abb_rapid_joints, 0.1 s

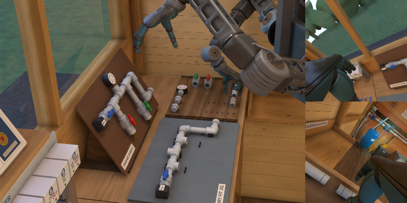R joints 36 100 -73 132 101 -81 -134, 172 -392 77, 1 0 -100, -95 32 -1, 27, tips 15 18 125, 15 76 126, 7 43 74, -10 40 66. L joints 111 34 -69 88 -104 101 -129, 565 143 554, 0 0 -100, -100 0 0, 96, tips 15 12 123, 21 -106 124, 4 -106 125, -13 -107 122. Torso joints 629. Base. Camera 686 1536 1107, -6 -88 -47, -99 10 -5
T_ROB_R: MoveAbsJ [36.0,100.0,-73.2,132.0,100.7,-80.7,-133.5], vmax, fine, tool0;
T_ROB_R: g_MoveTo 27.0;
T_ROB_R: Set_thumb [15.4,17.6,124.7];
T_ROB_R: Set_index [15.4,76.1,125.7];
T_ROB_R: Set_middle [6.6,43.1,74.1];
T_ROB_R: Set_ring [-9.8,40.4,65.6];
T_ROB_L: MoveAbsJ [111.2,34.2,-69.5,88.4,-103.6,100.8,-129.3], vmax, fine, tool0;
T_ROB_L: g_MoveTo 96.0;
T_ROB_L: Set_thumb [15.1,12.0,123.1];
T_ROB_L: Set_index [21.1,-105.6,124.2];
T_ROB_L: Set_middle [4.0,-106.2,125.3];
T_ROB_L: Set_ring [-12.6,-106.9,121.5];
Set_torso [629.3];
Set_base [0.0,0.0,0.0];

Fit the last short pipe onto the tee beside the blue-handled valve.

T_ROB_R: MoveAbsJ [35.4,99.2,-73.6,131.2,99.9,-80.1,-133.5], vmax, fine, tool0;
T_ROB_R: g_MoveTo 17.4;
T_ROB_R: Set_thumb [15.4,25.6,123.7];
T_ROB_R: Set_index [15.4,68.1,124.7];
T_ROB_R: Set_middle [6.6,43.1,73.4];
T_ROB_R: Set_ring [-9.8,40.4,64.6];
Set_base [0.2,0.2,0.0];
